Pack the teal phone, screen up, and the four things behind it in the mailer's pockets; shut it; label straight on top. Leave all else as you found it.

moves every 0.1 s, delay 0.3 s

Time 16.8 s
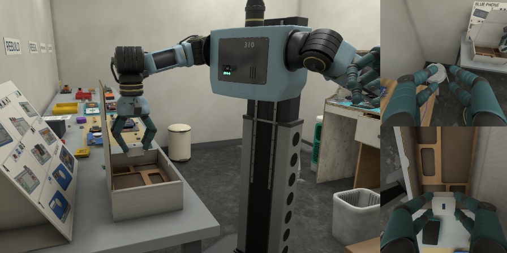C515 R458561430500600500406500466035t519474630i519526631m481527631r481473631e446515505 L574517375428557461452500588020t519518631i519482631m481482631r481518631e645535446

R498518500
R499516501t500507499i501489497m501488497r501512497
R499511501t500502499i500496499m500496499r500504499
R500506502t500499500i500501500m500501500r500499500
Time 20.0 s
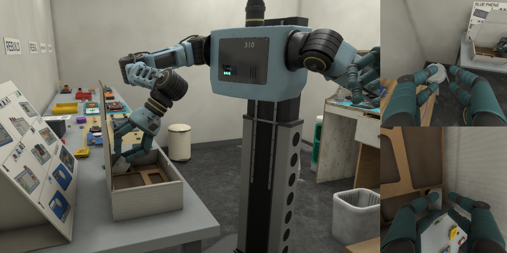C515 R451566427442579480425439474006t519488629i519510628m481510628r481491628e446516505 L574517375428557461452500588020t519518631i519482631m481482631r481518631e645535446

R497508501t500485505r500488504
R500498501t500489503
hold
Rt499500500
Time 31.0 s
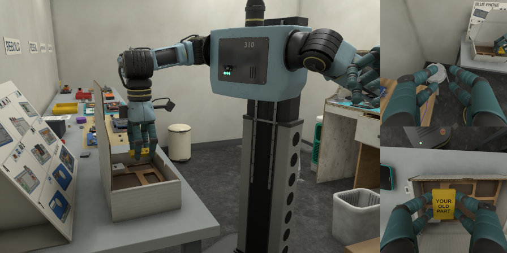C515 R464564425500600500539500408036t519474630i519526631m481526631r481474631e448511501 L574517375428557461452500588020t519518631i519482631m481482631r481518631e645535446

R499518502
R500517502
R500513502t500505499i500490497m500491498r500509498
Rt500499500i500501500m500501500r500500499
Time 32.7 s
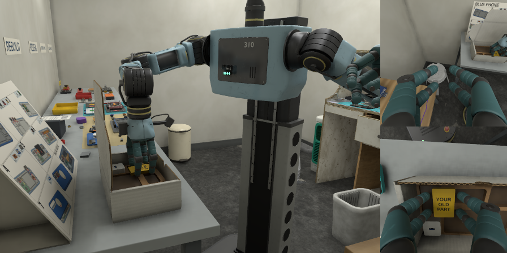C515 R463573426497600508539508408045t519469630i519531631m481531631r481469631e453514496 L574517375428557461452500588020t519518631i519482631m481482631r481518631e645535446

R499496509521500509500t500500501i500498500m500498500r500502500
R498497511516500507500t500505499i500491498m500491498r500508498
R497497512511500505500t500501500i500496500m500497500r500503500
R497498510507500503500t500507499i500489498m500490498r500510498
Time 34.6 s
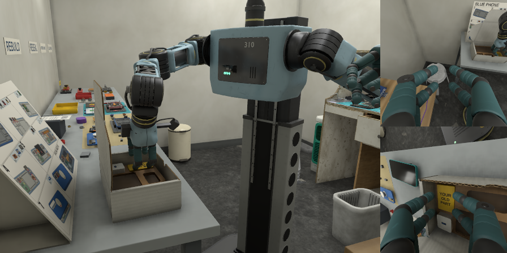C515 R462568429482588544534547418032t519476631i519524631m481524631r481475631e469509481 L574517375428557461452500588020t519518631i519482631m481482631r481518631e645535446

R500477517496515494500i500522500m500522500e471484518
R498482529494523491500e455485532
R497487539492530488500e444487547
R496491546491535486500e441495560
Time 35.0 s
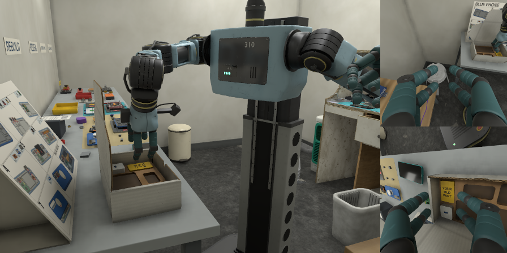C515 R463558427485589543531546417070t519456632i519542632m481542632r481458632e467504481 L574517375428557461452500588020t519518631i519482631m481482631r481518631e645535446

R496496550490538485500e443503572
R496499551489539484500
R495502551488540484500
R494505550488540485500
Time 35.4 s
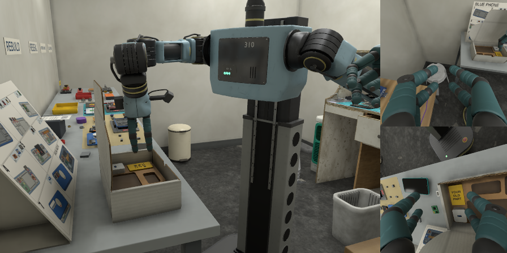C515 R463554438508593536509535407086t519449631i519551631m481551631r481449631e449501497 L574517375428557461452500588020t519518631i519482631m481482631r481518631e645535446

R493507550487540486500
R493509550486539486500
R493511550484539487500
R492513550483538488500
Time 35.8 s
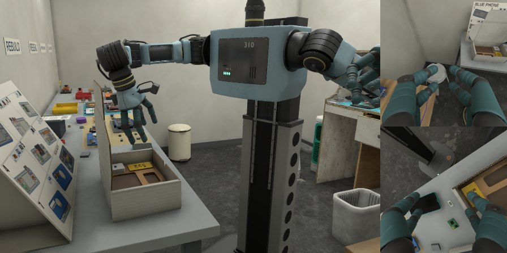C515 R461555452533593514474524406086t519449631i519551631m481551631r481449631e437506524 L574517375428557461452500588020t519518631i519482631m481482631r481518631e645535446

R492514549482538489500
R492514548482538491500
R493516547481538493500
R493516545480537494500
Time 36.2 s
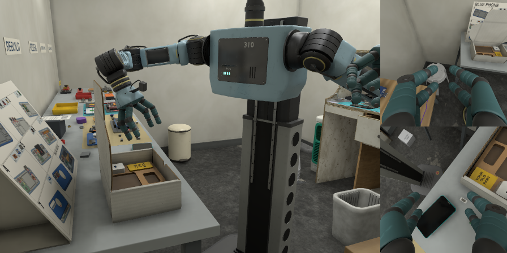C515 R459559466545588482440514421086t519449631i519551631m481551631r481449631e438509556 L574517375428557461452500588020t519518631i519482631m481482631r481518631e645535446

R494517542480536496500
R494517538481534498500
R495516530484529500500
R496514521488522502500
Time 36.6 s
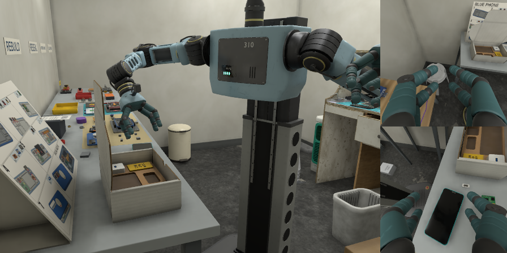C515 R456564481536575444412506452086t519449631i519551631m481551631r481449631e452502583 L574517375428557461452500588020t519518631i519482631m481482631r481518631e645535445

R497509512493514502500
R498505505
hold
hold
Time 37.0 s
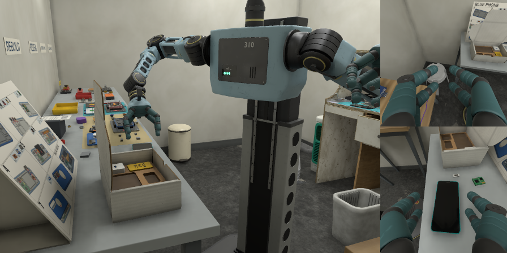C515 R455568488519565427403501475086t519449631i519551631m481551631r481449631e462495593 L574517375428557461452500588020t519518631i519482631m481482631r481518631e645535446

hold
hold
hold
hold
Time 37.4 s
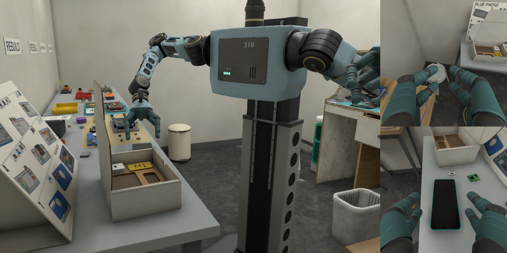C515 R454569488516564425402500479086t519449631i519551631m481551631r481449631e462495593 L574517375428557461452500588020t519518631i519482631m481482631r481518631e645535446

hold
hold
R501500499
hold
hold
R500500500
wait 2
R500505494
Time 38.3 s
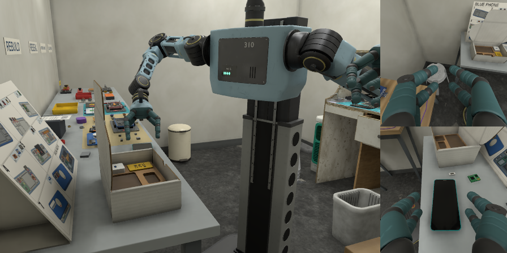C515 R454569488516564425402500479086t519449631i519551631m481551631r481449631e462495593 L574517375428557461452500588020t519518631i519482631m481482631r481518631e645535446

R501511487
R501517481500499499500
R502520477
R502519478
R504517481
R504511487
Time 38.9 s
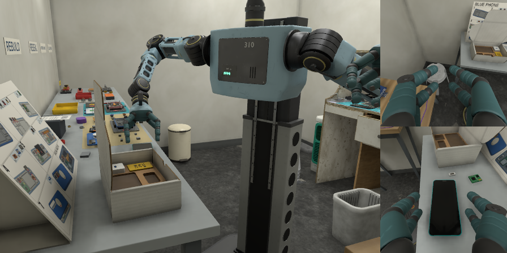C515 R455573484516564425402500479086t519449631i519551631m481551631r481449631e457499589 L574517375428557461452500588020t519518631i519482631m481482631r481518631e645535446

hold
R501502498
Rt500505500i500495500m500494500r500506500
Rt500512500i500489500m500488500r500512500
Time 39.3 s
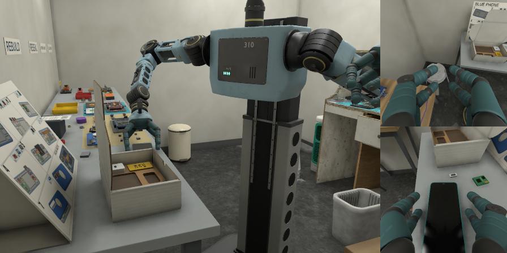C515 R456577478517564425402501478086t519449631i519551631m481551631r481449631e453503585 L574517375428557461452500588020t519518631i519482631m481482631r481518631e645535446

Ri500489500
Rt500501500i500499500m500499500r500501500
Rt500505500i500491500m500491500r500509500
Rt500512499i500480498m500479498r500521498
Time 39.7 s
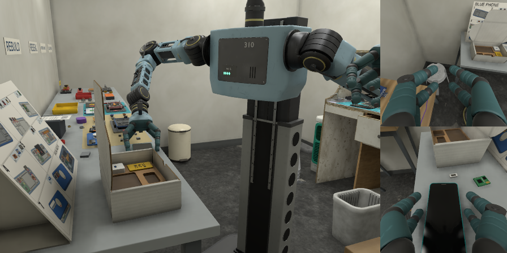C515 R456578478517564425402501478069t519458631i519543631m481543631r481457631e453504585 L574517375428557461452500588020t519518631i519482631m481482631r481518631e645535446

Rt500522496i500467493m500466493r500534493
Rt500519496i500471493m500465492r500535492
Rt500493501i500511501m500496500r500504500
hold
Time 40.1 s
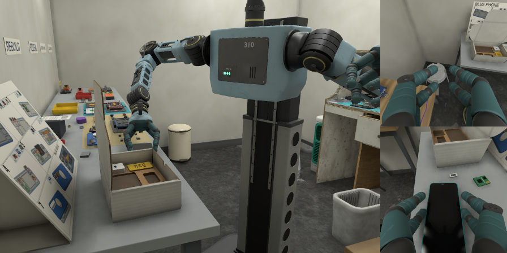C515 R456578478517564425402501478050t519466631i519532631m481541631r481459631e453504585 L574517375428557461452500588020t519518631i519482631m481482631r481518631e645535446

Rm500495500r500505500
Rm500493500
Rr500507499
Rm500492499r500508499
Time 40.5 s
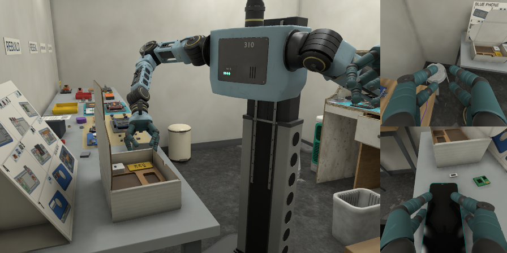C515 R456578478517564425402501478049t519466631i519530631m481542631r481458631e453504585 L574517375428557461452500588020t519518631i519482631m481482631r481518631e645535446

Rm500491499r500509499
Rm500490499r500510499
Rm500490499
Rm500489499r500511499
R500499501m500488499r500512499
Rr500513499
Rm500487499
Rm500486499r500514499
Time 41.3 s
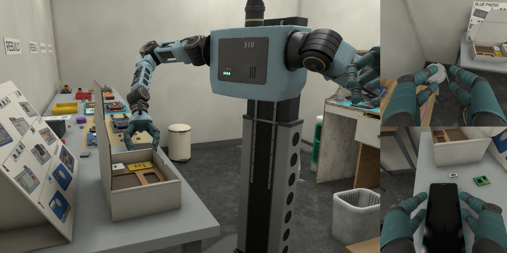C515 R456578478517564425402501478058t519463631i519537631m481541631r481459631e453504585 L574517375428557461452500588020t519518631i519482631m481482631r481518631e645535446

Rr500515499
Rm500485499
Rm500484499r500516499
R500494501r500517499
R501484500m500483499
R501472497m500482499r500518499
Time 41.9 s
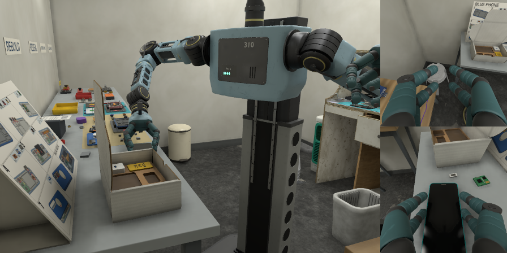C515 R455578478517564425402501479058t519463631i519537631m481541631r481459631e453503585 L574517375428557461452500588020t519518631i519482631m481482631r481518631e645535446

R501460491500499500500
R502455481500497500500m500481498r500519498
R503455470500496500500m500480498
R505459457499494500500r500520498
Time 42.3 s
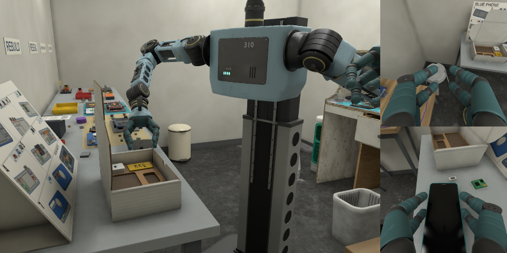C515 R456571477517564425402501478058t519463631i519537631m481541631r481459631e454501586 L573517375428557461452500588020t519518631i519482631m481482631r481518631e645535446

R507465445499493500500m500479497r500521497e470519460
R510473434499493500500m500478497
R513480427500493501500r500522497
R515488423500494501500m500477497
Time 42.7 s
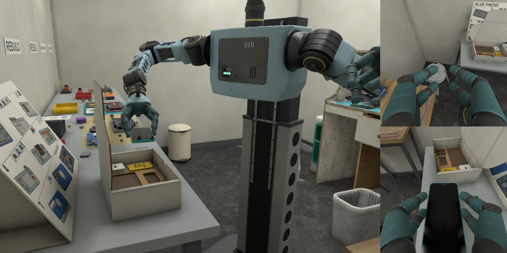C515 R457558466521564426404501473058t519463631i519537631m481541631r481459631e450504580 L574517375428557461452500588020t519518631i519482631m481482631r481518631e645535446

R516494421500494501500r500523497
R516499420m500476496
R516503420499496500500r500524496
R514507422m500475496r500525496e499512421
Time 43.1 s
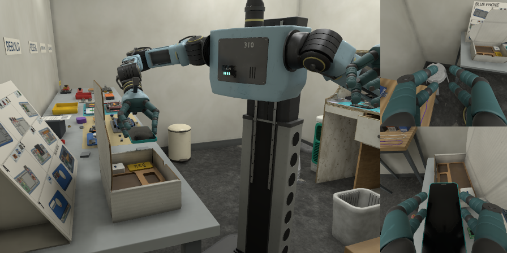C515 R461554443527565428406501466058t519463631i519537631m481541631r481459631e439512558 L573517375428557461452500588020t519518631i519482631m481482631r481518631e645535445

R512510426m500474496
R509513438r500526496
R506515454499500501500m500473495r500526495
R503514471r500527495
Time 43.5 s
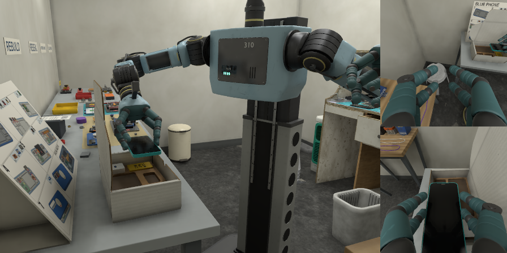C515 R465555418530564430407501462058t519463631i519537631m481541631r481459631e438516533 L574517375428557461452500588020t519518631i519482631m481482631r481518631e645535446

Rm500472495
R501505495r500528495
Rm500471494r500528494
Rr500529494
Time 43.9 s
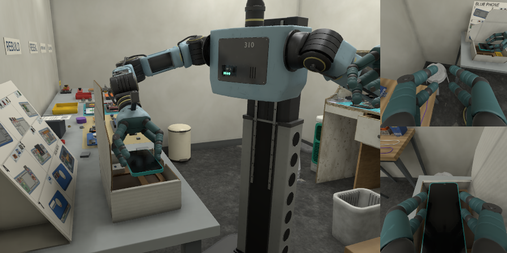C515 R467560406529564429408500462058t519463631i519537631m481541631r481459631e441519521 L574517375428557461452500588020t519518631i519482631m481482631r481518631e645535446

R500500501m500470494
Rr500530494
Rm500469493
Rr500531493
Rm500468493
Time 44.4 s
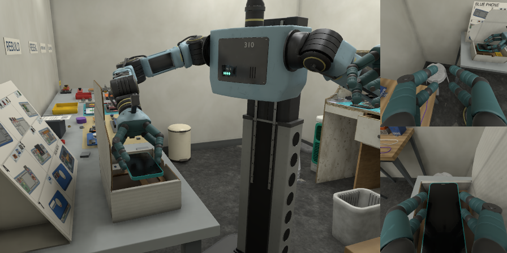C515 R467560405529564429407500462058t519463631i519537631m481540631r481460631e441519520 L574517375428557461452500588020t519518631i519482631m481482631r481518631e645535446

Rr500532493
Rm500467492
Rr500533492
R498501501m500466492
R495505500500499500500
R492510499m500466491r500534492
R490514498m500465491r500534491
R492517498500499500500r500535491
R494518499m500464491
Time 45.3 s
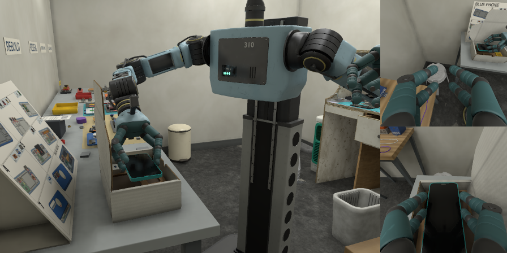C515 R466562405530564429408500461058t519463631i519537631m481540631r481460631e441520520 L574517375428557461452500588020t519518631i519482631m481482631r481518631e645535446

R497518501r500536491
R499517502m500463490r500536490
R500513502t500491500i500510500m500472495r500528495
Rm500473495r500527495
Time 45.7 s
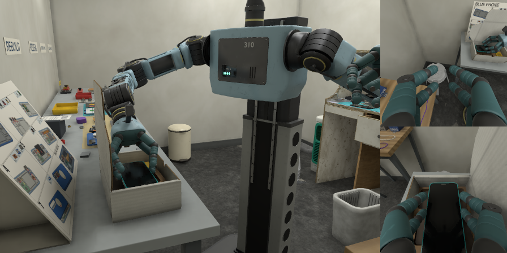C515 R464568404530564430408500461058t519463631i519537631m481540631r481460631e443523519 L574517375428557461452500588020t519518631i519482631m481482631r481518631e645535446

R500503501i500508500m500474496r500526496
Rm500475496r500525496
Rr500524497
Rm500477497r500523497
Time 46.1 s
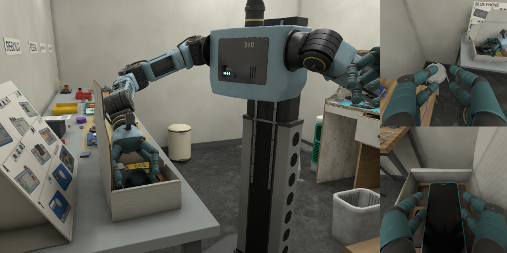C515 R464571404530564430408500461074t519455631i519545631m481540631r481459631e443525518 L574517375428557461452500588020t519518631i519482631m481482631r481518631e645535446

Rm500478497r500522497
Rm500479498r500521498
R501497502499500502500m500480498r500520498
R502495502497500507500m500481498r500519498
R503492503495501512500m500482498r500518498
R504489504493501518500m500483499r500517499
R504488504491501521500m500484499r500516499
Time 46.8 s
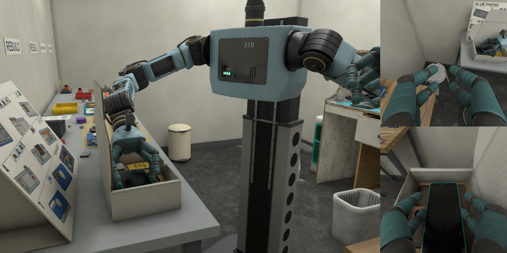C515 R464571404530564429408499461076t519454631i519546631m481541631r481459631e443524519 L574517375428557461452500588020t519518631i519482631m481482631r481518631e645535446

R503487502490501523500m500485499r500515499
R500488500490500523500m500486499r500514499
R499489499490500524500m500488499r500513499
R497491499490500524500m500489500r500512500
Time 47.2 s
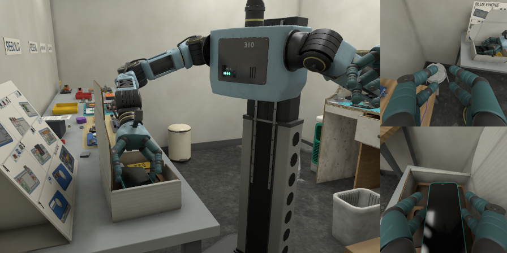C515 R464568404517563425410479463076t519454631i519546631m481541631r481459631e442522521 L574517375428557461452500588020t519518631i519482631m481482631r481518631e645535446

R498493500490500523500m500490500r500511500e503511504
R497494500491500520500m500491500r500510500
R496495500494500515500m500492500
R496496499496500509500m500493500r500509500
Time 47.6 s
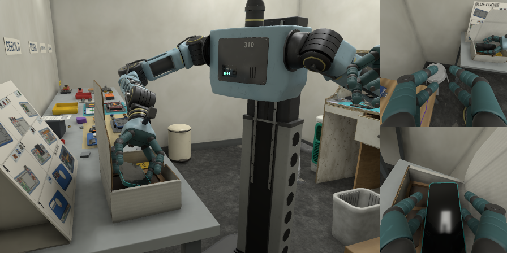C515 R464565404501557418418454466076t519454631i519546631m481541631r481458632e443525522 L574517375428557461452500588020t519518631i519482631m481482631r481518631e645535446

Rm500494500r500508500
R498499500499500502500m500495500r500507500
Rm500496500r500506500
R500499502m500497500
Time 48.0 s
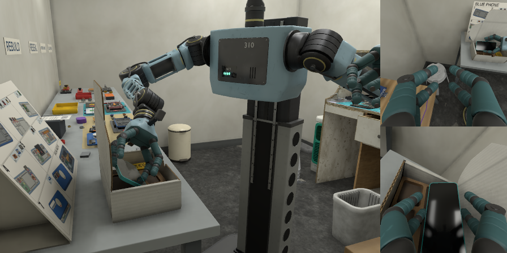C515 R462564403493551414427439470076t519454631i519546631m481541632r481458632e443527523 L574517375428557461452500588020t519518631i519482631m481482631r481518631e645535445

Rm500498499r500505499
Rm500499499r500504499
Rm500500499r500503499
Rm500501500r500502500
Rm500503500r500500499
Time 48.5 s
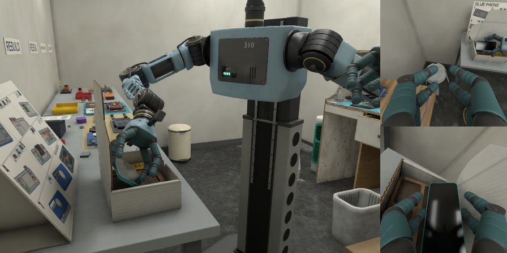C515 R462564403493551414427438470076t519454631i519546631m481542631r481458631e443527523 L574517375428557461452500588020t519518631i519482631m481482631r481518631e645535445

Rm500504500r500495500
Rm500504500r500494500
hold
R500497505
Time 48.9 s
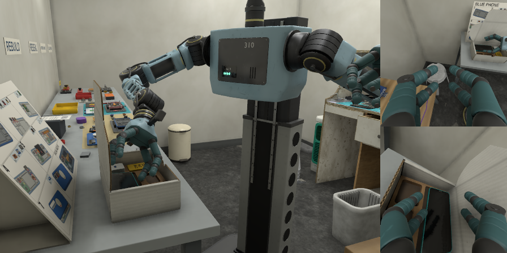C515 R462564403493551414427438470076t519454631i519546631m481544631r481459631e443527523 L574517375428557461452500588020t519518631i519482631m481482631r481518631e645535445

R501492513
R502485525
R503478537
R504474544
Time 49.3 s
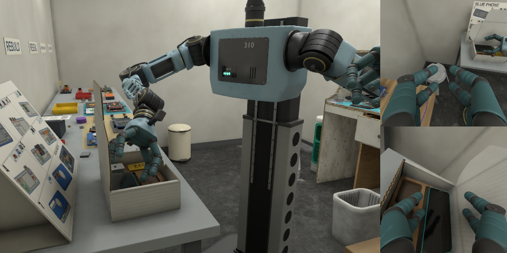C515 R462563404493551414427438470076t519454631i519546631m481546631r481454631e443527524 L574517375428557461452500588020t519518631i519482631m481482631r481518631e645535445

R504473546
R505473539t500511500i500489500m500488500r500512500
R504472528e494482523
R503464515501500498500t500511500i500489500m500488500r500512500e493478512
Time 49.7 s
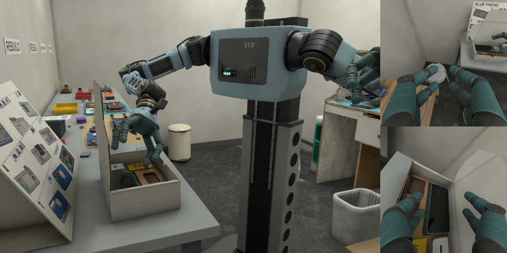C515 R463556416492551414427438470076t519454631i519546631m481546631r481454631e440524534 L574517375428557461452500588020t519518631i519482631m481482631r481518631e645535445

R504452505502500495500t500512500i500489500m500488500r500512500e492472501
R504440498503501492500t500512500i500488500m500488500r500512500e492468492
R504430494504502489500t500505500i500495500m500496500r500504500e493465485
R501426489505503486500t500507498i500489498m500489498r500510498e495463478
